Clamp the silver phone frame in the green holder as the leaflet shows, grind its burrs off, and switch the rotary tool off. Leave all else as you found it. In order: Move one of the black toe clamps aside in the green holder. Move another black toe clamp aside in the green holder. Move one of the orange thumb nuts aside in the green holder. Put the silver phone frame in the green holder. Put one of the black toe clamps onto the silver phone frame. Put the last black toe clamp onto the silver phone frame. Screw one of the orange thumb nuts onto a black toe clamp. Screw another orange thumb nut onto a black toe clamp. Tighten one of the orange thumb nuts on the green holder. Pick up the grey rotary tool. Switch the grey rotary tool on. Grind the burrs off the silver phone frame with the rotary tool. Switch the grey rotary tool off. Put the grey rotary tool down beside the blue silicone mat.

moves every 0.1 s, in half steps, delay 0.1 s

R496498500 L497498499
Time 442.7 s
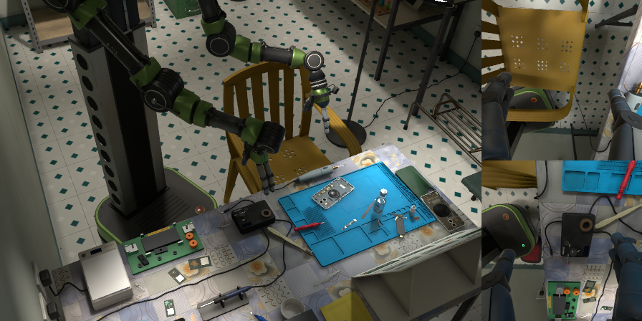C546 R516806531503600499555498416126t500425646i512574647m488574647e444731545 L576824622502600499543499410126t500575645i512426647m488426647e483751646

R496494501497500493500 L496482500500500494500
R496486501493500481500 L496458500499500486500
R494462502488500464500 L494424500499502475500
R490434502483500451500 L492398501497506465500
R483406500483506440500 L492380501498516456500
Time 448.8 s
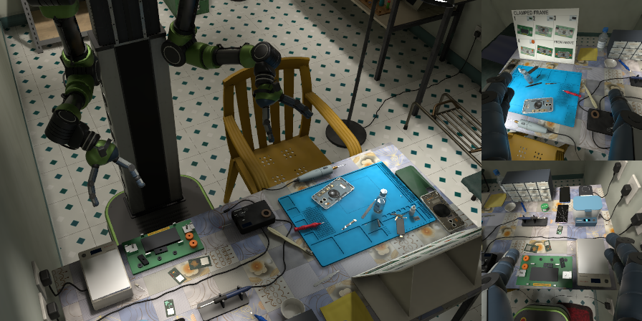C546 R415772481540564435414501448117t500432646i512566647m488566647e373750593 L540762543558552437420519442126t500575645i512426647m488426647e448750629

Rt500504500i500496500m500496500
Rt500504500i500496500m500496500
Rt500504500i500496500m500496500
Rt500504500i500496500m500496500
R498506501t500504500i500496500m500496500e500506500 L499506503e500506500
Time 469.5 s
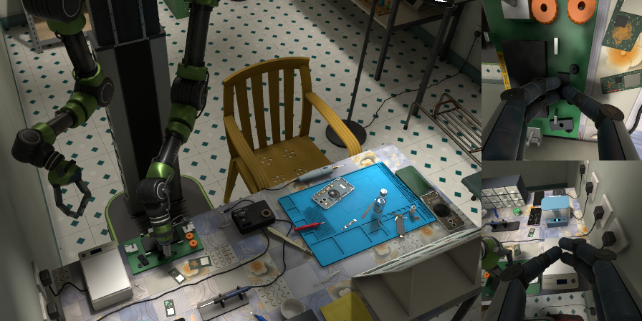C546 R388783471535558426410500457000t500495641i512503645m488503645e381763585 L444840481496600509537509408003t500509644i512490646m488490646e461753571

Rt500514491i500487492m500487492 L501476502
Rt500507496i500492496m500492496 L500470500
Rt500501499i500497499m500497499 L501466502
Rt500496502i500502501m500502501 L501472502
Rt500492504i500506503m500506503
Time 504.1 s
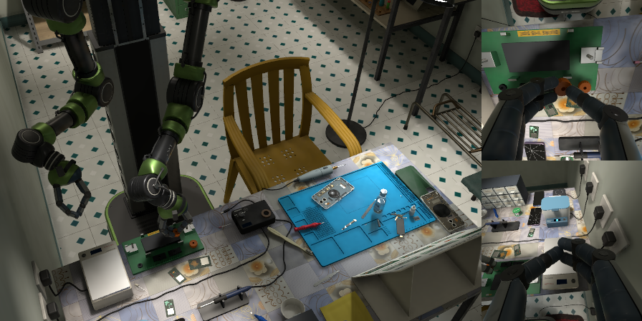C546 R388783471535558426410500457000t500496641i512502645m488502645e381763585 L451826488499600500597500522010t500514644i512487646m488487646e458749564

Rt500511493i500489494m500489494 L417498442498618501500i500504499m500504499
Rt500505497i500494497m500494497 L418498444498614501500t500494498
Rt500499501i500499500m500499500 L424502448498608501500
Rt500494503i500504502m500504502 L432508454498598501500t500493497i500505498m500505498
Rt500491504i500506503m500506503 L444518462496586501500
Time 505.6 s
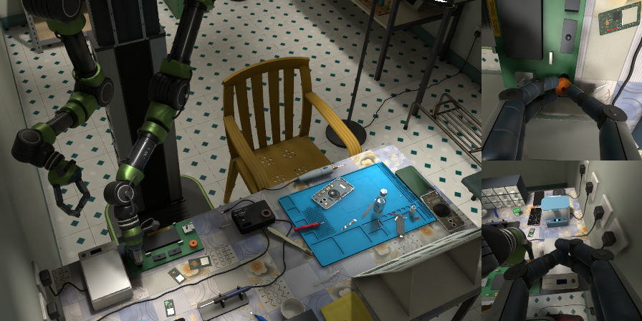C546 R388783471535558426410500457000t500500639i512500644m488500644e381763586 L424834469500600500542500409009t500514645i512488646m488488646e448740556

Rt500491504i500506503m500506503 L504500500500498500500
L506502500
L506504500
Rt500504498i500496498m500496498 L504508500
Rt500518491i500485492m500485492 L503510501
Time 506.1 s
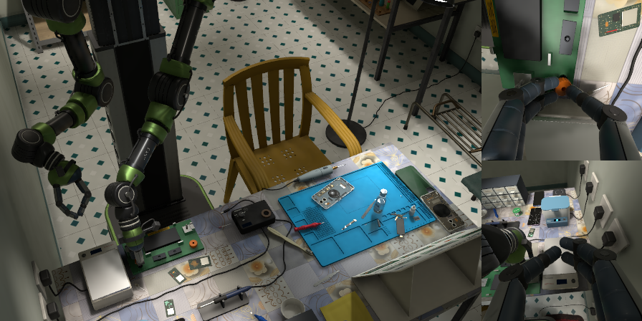C546 R388783471535558426410500457000t500491643i512506647m488506647e381763586 L425834469500600500542500409009t500514645i512488646m488488646e448739556

Rt500527483i500477486m500477486 L503512501
Rt500521487i500482489m500482489 L501514502
Rt500511493i500489494m500489494 L501514502
Rt500505497i500494497m500494497 L501514502e481450458
Rt500499501i500499500m500499500 L501512508e479438452
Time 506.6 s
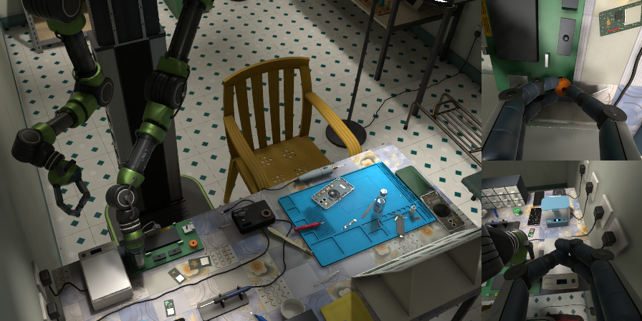C546 R388783471535558426410500457000t500500639i512500643m488500644e381763586 L425837468500600500543500410009t500514645i512488646m488488646e447735551

Rt500494503i500504502m500504502 L501508508t500494498i500504499m500504499e483448462
Rt500491504i500506503m500506503 L501498502t500493497i500506498e501502502
L501498504500500500500e512538525
Le514540529
Rt500498501i500501500m500501500 Lm500505498
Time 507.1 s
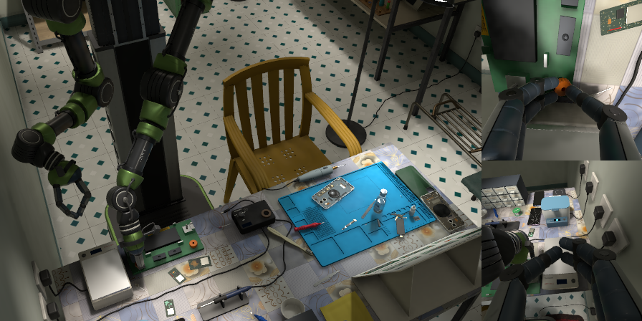C546 R388783471535558426410500457000t500491643i512506647m488506647e381763585 L425838468500600500543500410009t500514645i512488646m488488646e445730547

Rt500501501i500499500m500499500
Rm500499499
Rt500504499i500496498m500496498
Rt500516492i500487493m500487493 L502498506t500495498i500503499m500502499
Rt500525484i500479487m500479488 Lt500502500i500496500m500496500
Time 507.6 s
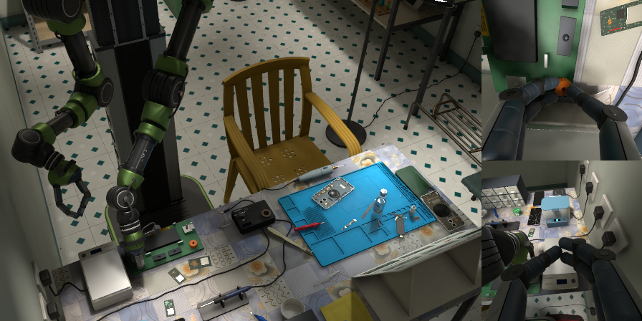C546 R388783471535558426410500457000t500495642i512502645m488502645e381763585 L425838468500600500543500410009t500514645i512488646m488488646e446733549

Ri500481489 Lt500509501i500490501m500490501
Rt500514491i500487493m500487493 Lt500511501i500489501m500489501
Rt500506497i500494497m500494497 Lt500510501
Rt500501500i500498500m500499500 Lt500505500
Rt500495503i500503502m500503502 Lt500501500
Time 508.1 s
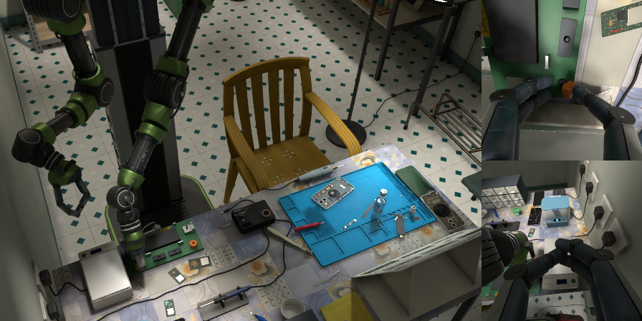C546 R388783471535558426410500457000t500498640i512500644m488500644e381763586 L425838469500600500543500410031t500525646i512477647m488477647e446734550

Rt500493503i500505502m500505502 Lt500499500
hold
hold
Rt500499500i500499500m500501500
Rt500513494i500489495m500489495 L501494504
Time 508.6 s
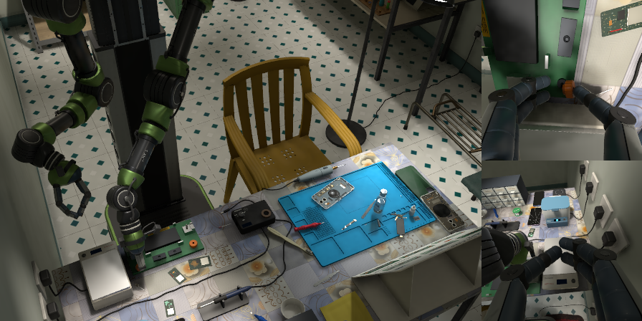C546 R388783471535558426410500457000t500492643i512505646m488505646e381763586 L425838468500600500543500410031t500525646i512477647m488476647e446734550

Rt500524485i500480489m500480489 L501486502
Rt500525483i500479487m500479487 L501476504
Rt500516490i500485492m500485492 L504466505
Rt500508496i500492496m500492496 L507456506
Rt500502499i500497499m500497499 L507462508
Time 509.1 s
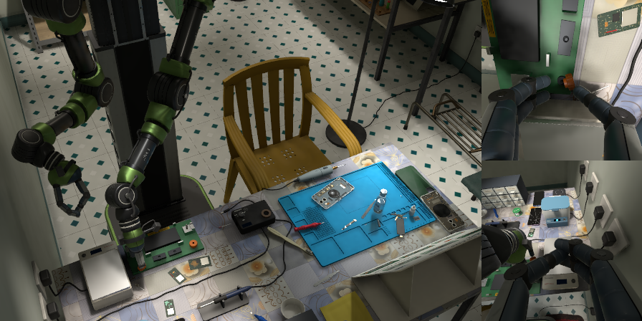C546 R388783471535558426410500457000t500500639i512499644m488500643e381763586 L425834468500600500543500410031t500525646i512477647m488476647e448739555

Rt500496502i500502501m500502501 L505474507
Rt500491504i500506503m500506503
Ri500505502 L501496502
Rt500493503
Rt500497501i500501500m500501500
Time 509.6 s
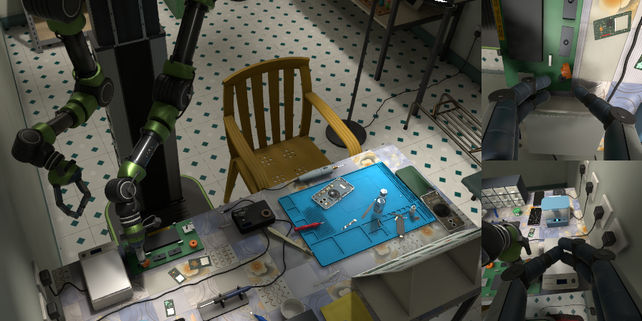C546 R388783471535558426410500457000t500492643i512505646m488505646e381763585 L426831469500600500543500410031t500525646i512477647m488476647e450743559

Rt500513493i500490494m500489494
Rt500524485i500480488m500480488
Rt500525483i500479487m500479487
Rt500517489i500484491m500485491
Rt500509495i500491496m500491496
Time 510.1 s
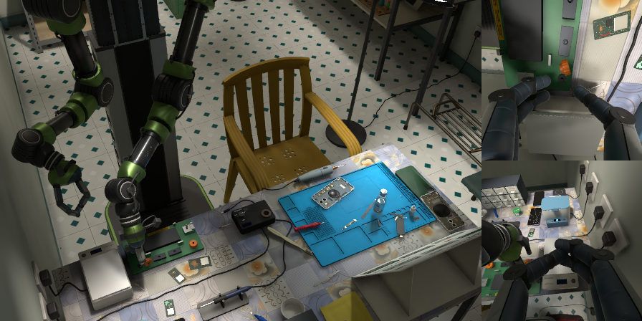C546 R388783471535558426410500457000t500500638i512499643m488499643e381763585 L426831469500600500543500410031t500525646i512477647m488476647e450743559

Rt500503499i500496499m500496499 L504500505501500502500t500506500i500493500m500494500
Rt500498501i500500501m500500501 L511502511506498504500t500508500i500491500m500491500
Rt500492503i500505502m500505502 L519504516513498506500t500507500m500493500
Rt500491504i500506503m500506503 L523504519516500507500m500496500
L525504520518500508500
L525504520518500508500
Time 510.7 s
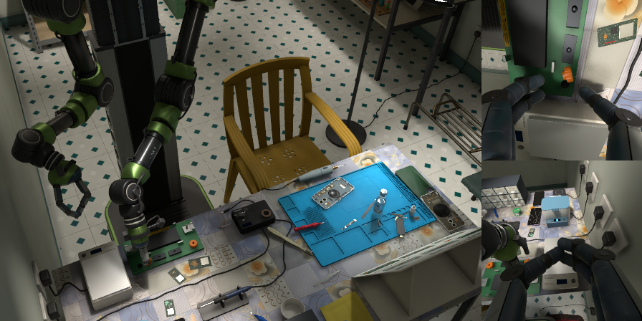C546 R388783471535558426410500457000t500493642i512504646m488504646e381763585 L429831471497600506543507410047t500532646i512468647m488468647e452743559

Rt500508497i500493497m500494497 L523508519516500509500
Rt500521488i500483490m500483490 L514514514
Rt500527482i500477485m500477485 L507522508
Rt500519488i500484490m500483490 L502524506
Rt500509495i500490495m500490495 L500522504
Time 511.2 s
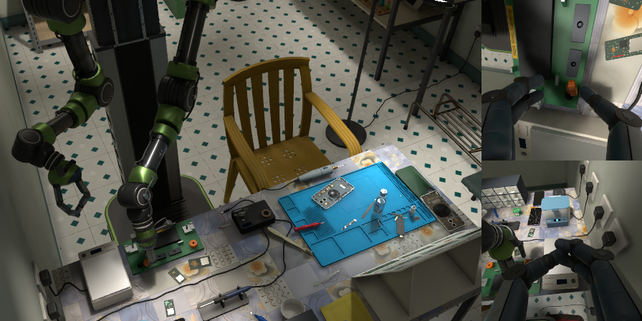C546 R388783471535558426410500457000t500500638i512499643m488499643e381763585 L432834474493599515542517411048t500533646i512468647m488468647e454743557

Rt500503499i500496499m500495499 L498518505500500500500
Rt500498502i500500501m500500501 L494512507
Rt500492503i500504502m500504502 L492504512
Rt500491503i500505502m500505502 L489496515
Rt500492503i500505502m500505502 L486490518
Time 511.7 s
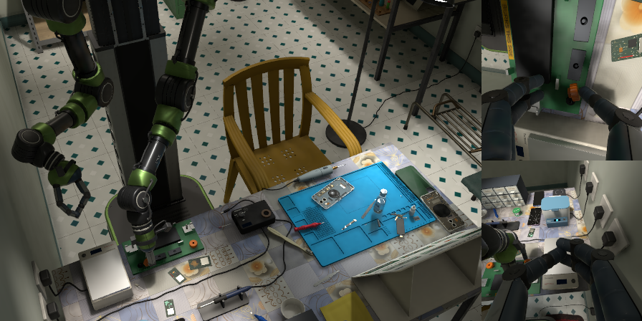C546 R388783471535558426410500457000t500497640i512502645m488502645e381763585 L431838475493599515542517411048t500533646i512468647m488468647e453741555

L486486518
Rt500507497i500494497m500494497 L489478515
Rt500521489i500483491m500483491 L494474511
Rt500527483i500477486m500477486 L500470504
Rt500519488i500484490m500484490 L504472500497500499500
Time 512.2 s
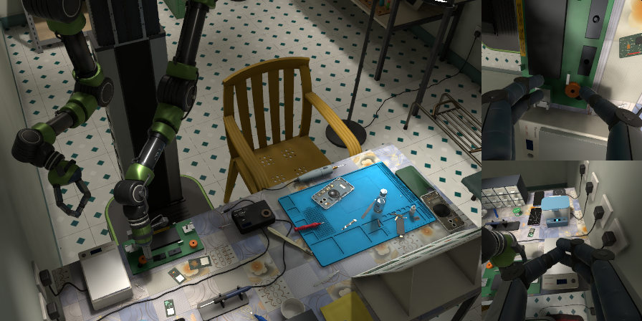C546 R388783471535558426410500457000t500498639i512500644m488500644e381763585 L428834478493599515542517411048t500533646i512468647m488468647e453745560

Rt500510495i500490495m500490495 L508476493487500494500
Rt500504498i500496498m500496498 L507482491481500490500
Rt500498501i500500501m500500501 L507490495484500491500
Rt500493503i500505502m500505502 L504494499490500495500
Rt500491504i500505503m500505503 L503498501
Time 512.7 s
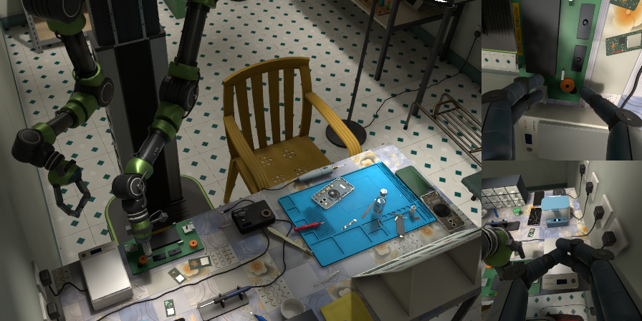C546 R388783471535558426410500457000t500498639i512501645m488501645e381763585 L429830476497600507543508410048t500533646i512468647m488468647e454748565

Ri500505502m500505502
hold
Rt500507497i500494497m500494497 Lt500502500i500498500m500498500
Rt500521489i500483491m500483491 L514482509489498504500t500511500i500490500m500489500
R500500504t500528482i500477486m500477486 L533462517475492512500t500511500i500490500
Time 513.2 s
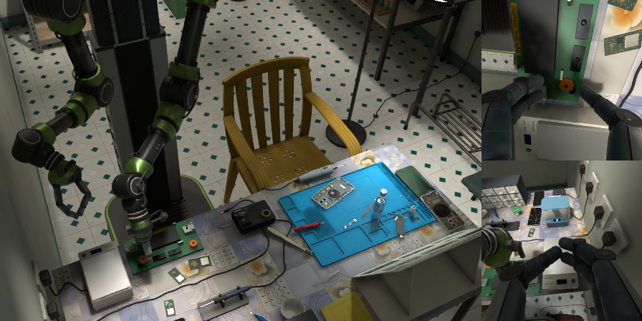C546 R388783471535558426410500457000t500494641i512503645m488503645e381763585 L430830476497600506543507410050t500534646i512467647m488467647e454749566

Rt500519488i500483490m500483490 L557448531465478525500
Rt500510494i500490494m500490494 L574442540461460537500
Rt500503498i500495498m500495498 L582452545463442549500
Rt500498501i500500501m500500501 L584464544469428557500
Rt500492503i500505502m500505502 L584476544474420564500
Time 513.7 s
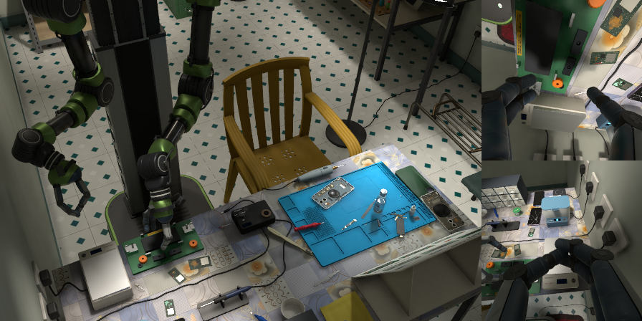C546 R388783471535558426410500457000t500499639i512500644m488500644e381763586 L441821481478595480562498422069t500544646i512458647m488458647e465760586

Rt500491504i500506502m500506502 L583480542479418566500
Ri500505502m500505502 L584482544479418566500
L582482545481418566500
Rt500508497i500494497m500494497 L582484545481416566500
Rt500521489i500483491m500483491 L582484545483416565500
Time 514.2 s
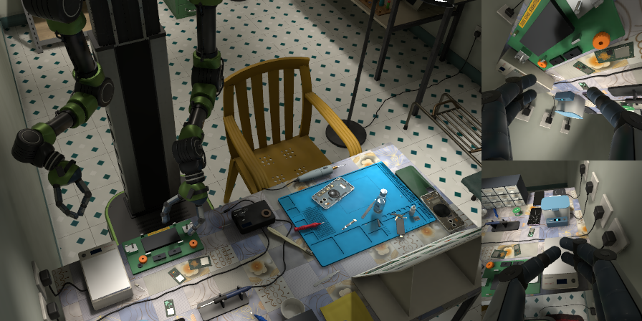C546 R388783471535558426410500457000t500490643i512506647m488506647e381763585 L458817489459574447591526466069t500544646i512458647m488458647e473765608

Rt500527482i500477486m500477486 L584486544483414565500
Rt500519488i500483490m500483490 L584488544483414565500
Rt500510495i500490495m500490495 L584490544482414563500
Rt500504498i500495498m500495498 L582492545482414563500
Rt500498501i500500501m500500501 L582494545484414562500
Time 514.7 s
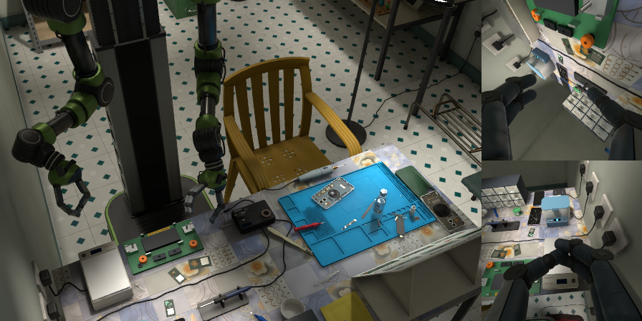C546 R388783471535558426410500457000t500500639i512500644m488500644e381763585 L475814497472549417575565513069t500544646i512458647m488458647e473764625

Rt500493503i500505502m500505502 L582496545484414562500
Rt500491504i500506503m500506503 L583498542481414561500
Ri500505502m500505502 L583500542481412561500
L583502542480412559500
Rt500507497i500494497m500494497 L583502542480412559500
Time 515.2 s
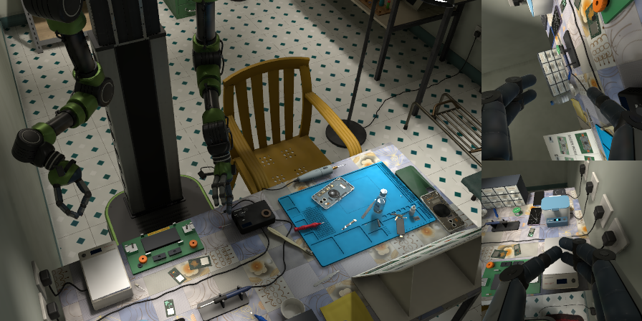C546 R388783471535558426410500457000t500491643i512505647m488505647e381763585 L493813505510533406524591534069t500544646i512458647m488458647e471763635

Rt500521489i500483491m500483491 L583502541478412560500
Rt500528482i500477486m500477486 L583502541478412558500
Rt500519488i500483490m500483490 L582502539476412559500
Rt500510494i500490494m500490494 L581502537476414554500
Rt500503498i500495498m500495498 L560500528480434542500
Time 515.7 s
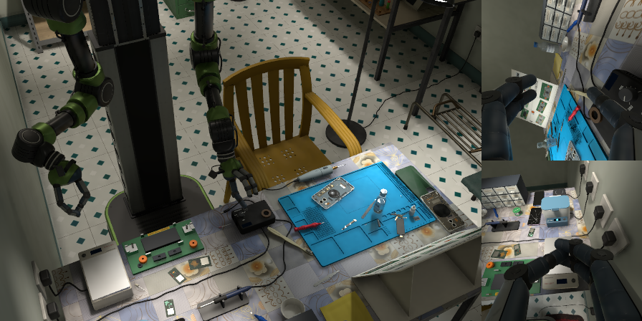C546 R388783471535558426410500457000t500500639i512499643m488499643e381763585 L511813513552533421466593516069t500544646i512458647m488458647e469762637

Rt500498501i500500501m500500501 L535500518
Rt500493503i500505502m500505502 L512500508495484510500
Rt500491503i500506502m500506502
Rt500492503i500505502m500505502
hold
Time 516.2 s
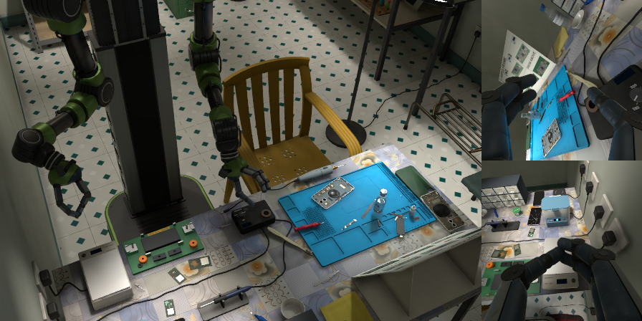C546 R388783471535558426410500457000t500494641i512504646m488504646e381763585 L517814516564536432451587501069t500544646i512458647m488458647e468762636

Rt500507497i500494497m500494497
Rt500521489i500483491m500483491
R498500501t500527483i500477486m500477486 L501498502
Rt500519488i500484490m500483490
Rt500510495i500490495m500490495
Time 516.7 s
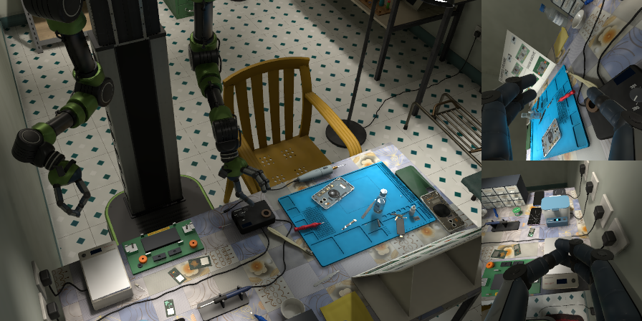C546 R388783471535558426410500457000t500500638i512499643m488499643e381763585 L517814516564536432451587501069t500544646i512458647m488458647e468762636

Rt500504499i500495498m500495498
Rt500498501i500500501m500500501
Rt500493503i500505502m500505502
Rt500491503i500506502m500506502
Rt500492503i500505502 L509500505496490506500
Rm500503501 L532500515489464521500
Rt500507497i500494497m500493497 L557500525480438538500
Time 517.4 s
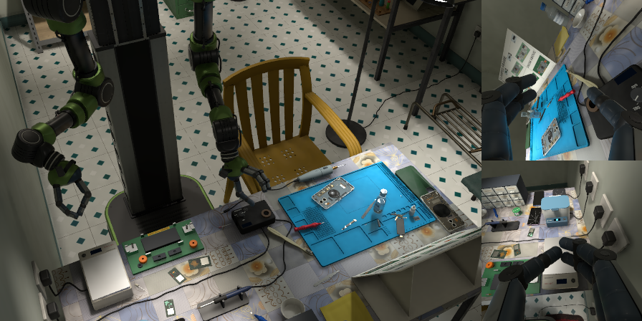C546 R388783471535558426410500457000t500491642i512506647m488506646e381763585 L518814517565537433450586499069t500544646i512458647m488458647e468762636

Rt500521489i500483491m500483491 L574498529474420549500
Rt500527483i500477486m500477486 L579498531469414553500
Rt500519488i500483490m500484490 L580498533467412554500
Rt500510495i500490495m500490495 L580498533467412554500
Rt500503498i500495498m500495498 L580498533466412554500
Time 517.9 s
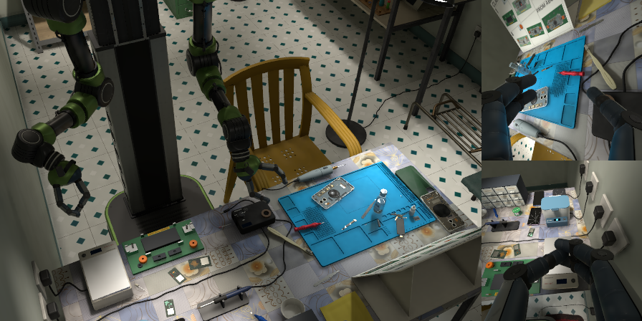C546 R388783471535558426410500457000t500500638i512499643m488499643e381763585 L533814523578553466437561452069t500544646i512458647m488458647e467763631

Rt500498501i500500501m500500501 L580500533465412553500
Rt500493503i500505502m500505502 L578502534464412551500
Rt500492504i500506503m500506503 L577504532464412551500
Ri500505502m500505502 L578506534462414551500
L578510534463414553500
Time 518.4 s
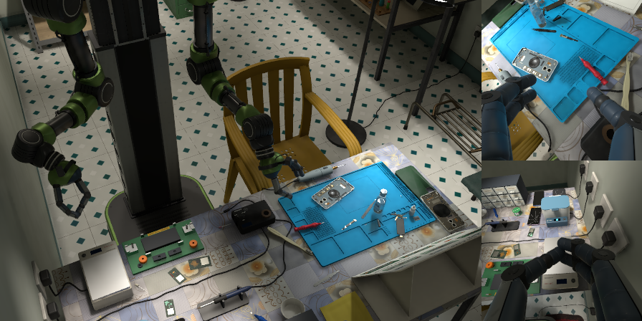C546 R388783471535558426410500457000t500494641i512504646m488504646e381763585 L549815530565576496466524409069t500544646i512458647m488458647e469765621

Rt500507497i500494497m500494497 L578512534463414553500
Rt500520489i500483491m500483491 L578516534463414553500
Rt500527482i500477486m500477486 L576518535465416553500
Rt500519488i500483490m500483490 L573520533464418551500
Rt500510494i500490494m500490494 L569522533468422549500
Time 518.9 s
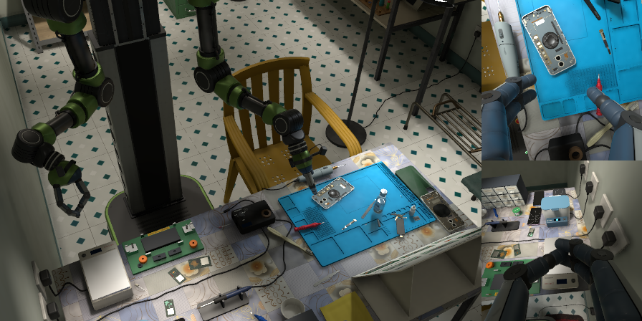C546 R388783471535558426410500457000t500501638i512499643m488499643e381763585 L564819537531595503522496403069t500544646i512458647m488458647e477765611

Rt500503498i500495498m500495498 L569526533474432543500
Rt500498501i500500501m500500501 L574530535485448534500
Rt500492504i500505503m500505503 L577532536496464523500
Rt500491504i500506502m500506502 L574532535504476516500
Ri500505502m500505502 L564528531507484512500
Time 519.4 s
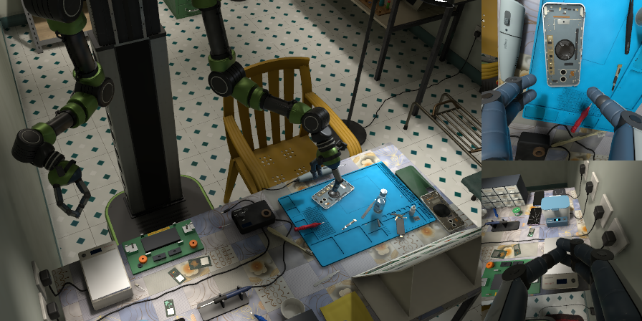C546 R388783471535558426410500457000t500496641i512503646m488503646e381763585 L580826545504600498562495421069t500544646i512458647m488458647e493762603

L553522526506490509500
Rt500507497i500494497m500494497 L540516519505492507500
Rt500521489i500483491m500483491 L522508513
Rt500528482i500477486m500477486
Rt500519488i500483490m500483490
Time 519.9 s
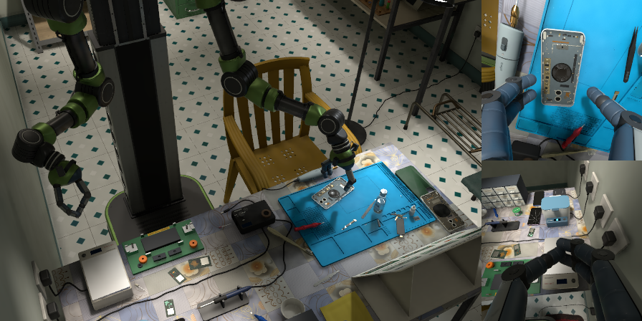C546 R388783471535558426410500457000t500498639i512501644m488501644e381763585 L588829548499600501566501425069t500544646i512458647m488458647e501760601

Rt500510494i500490494m500490494
Rt500503498i500495498m500495498
Rt500498501i500500501m500500501
Rt500492504i500505503m500505503
Rt500491504i500506503m500506503
Ri500505502m500505502
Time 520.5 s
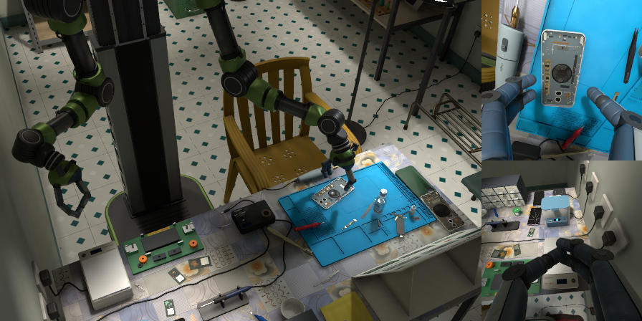C546 R388783471535558426410500457000t500497640i512502645m488502645e381763585 L588829548499600501566501425069t500544646i512458647m488458647e501760601

hold
Rt500508497i500494497m500494497
Rt500521489i500483491m500483491 L498498501
Rt500527482i500477485m500477485
Rt500519488i500483490m500483490
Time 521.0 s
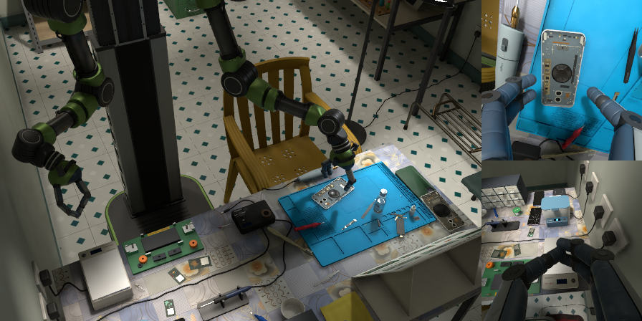C546 R388783471535558426410500457000t500499640i512501644m488501644e381763585 L588829548499600501566501425069t500544646i512458647m488458647e501760601

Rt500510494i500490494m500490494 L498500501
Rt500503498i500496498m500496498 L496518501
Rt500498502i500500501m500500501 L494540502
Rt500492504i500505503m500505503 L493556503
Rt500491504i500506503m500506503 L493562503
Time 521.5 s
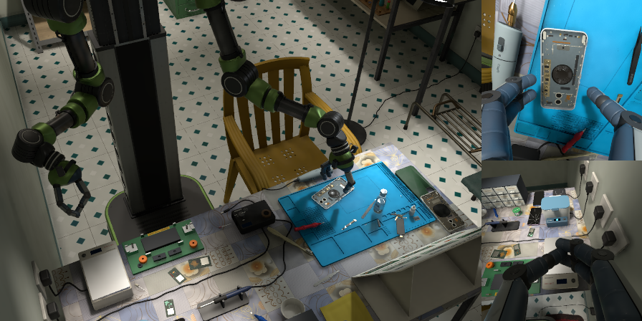C546 R388783471535558426410500457000t500498640i512501645m488501645e381763585 L587833548499600501566501425069t500544646i512458647m488458647e501760600

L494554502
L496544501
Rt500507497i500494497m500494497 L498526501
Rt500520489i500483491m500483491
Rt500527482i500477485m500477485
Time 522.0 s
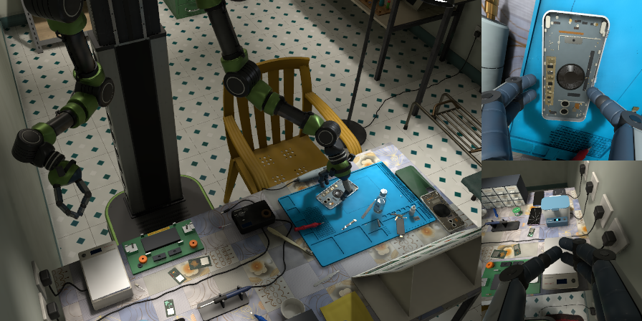C546 R388783471535558426410500457000t500494641i512503646m488503645e381763585 L587842548500600501566501425069t500543645i512458647m488458647e503759599

Rt500519488i500483490m500483490 L497504503
Rt500510495i500490495m500490495 Lt500501500
Rt500503498i500496498m500496498
Rt500498501i500500501m500500501 L497498503
Rt500492504i500505503m500505503 L499480503
Rt500491504i500506503m500506503 L499462503501502502500
L499448503501502502500
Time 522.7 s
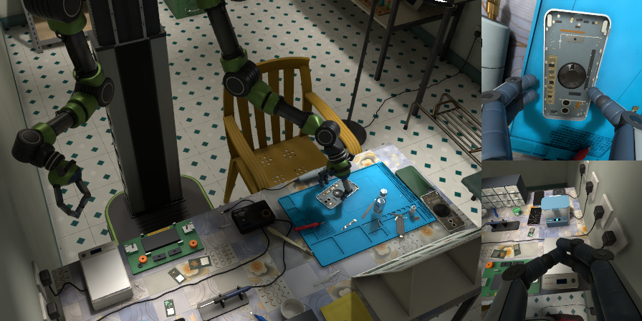C546 R388783471535558426410500457000t500497640i512502645m488502645e381763585 L587841549500600501566501425070t500544645i512458647m488458647e503759600

L499446503
Rt500508497i500494497m500494497 L499452503501500502500
Rt500521489i500483491m500483491 L499462503
Rt500527483i500477486m500477486 L498478501
Rt500519488i500483490m500483490
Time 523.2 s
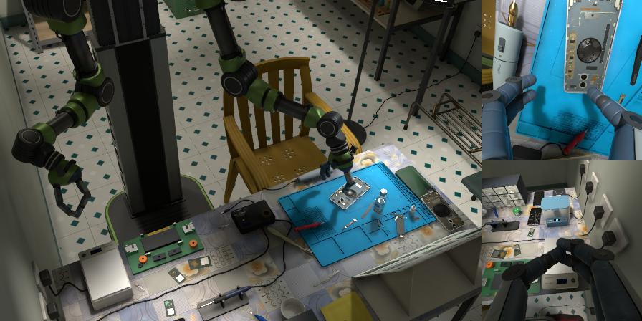C546 R388783471535558426410500457000t500499639i512501644m488501644e381763585 L587832549499600501565502424070t500544645i512458647m488458647e501760601

Rt500510494i500490494m500490494
Rt500504499i500495498m500495498
Rt500498501i500500501m500500501
Rt500492503i500504502m500504502 L501498502
Rt500491503i500505502m500505502 L519498503500498500500
L544498502500494500500
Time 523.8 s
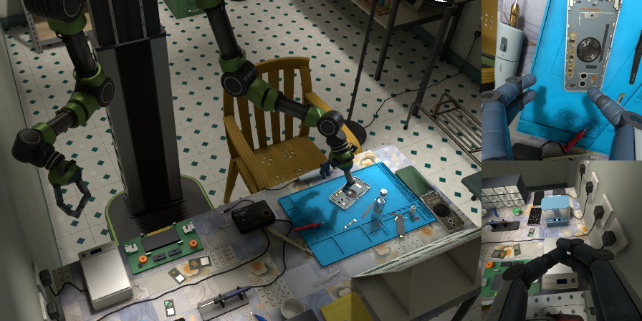C546 R388783471535558426410500457000t500497640i512502645m488502645e381763585 L587832549498600501565502424070t500544645i512458647m488458647e501760601

L563498503499492498500
Rt500507497i500494497m500494497 L568498503499492498500
Rt500520489i500484491m500484491 L562500504499492498500
Rt500527483i500477486m500477486 L551498504
Rt500519488i500484490m500484490 L533498502
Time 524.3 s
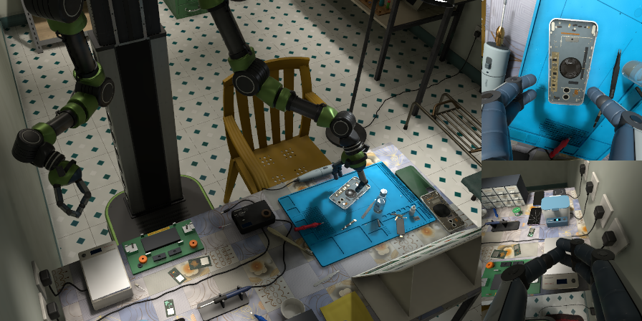C546 R388783471535558426410500457000t500498639i512500644m488500644e381763585 L599832549499600501569501428070t500544645i512458647m488458647e510756597

Rt500510495i500490495m500490495 L516496502499498498500
Rt500504499i500495498m500495498
Rt500498502i500500501m500500501
Rt500493503i500505502m500505502 L498498501
Rt500491503i500506502m500506502
Rt500492503 L498506501
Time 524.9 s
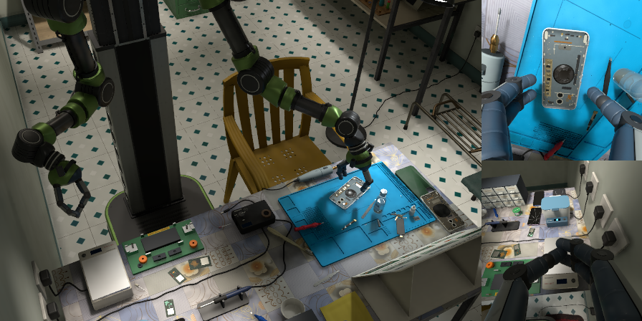C546 R388783471535558426410500457000t500498640i512502645m488502645e381763585 L602832549499600500570501429070t500544645i512458647m488458647e514754596

L498524501
Rt500507497i500494497m500494497 L498542501
Rt500520489i500483491m500483491 L498550501
Rt500527482i500477486m500477486 L498546501
Rt500519489i500483491m500483491 L498540501
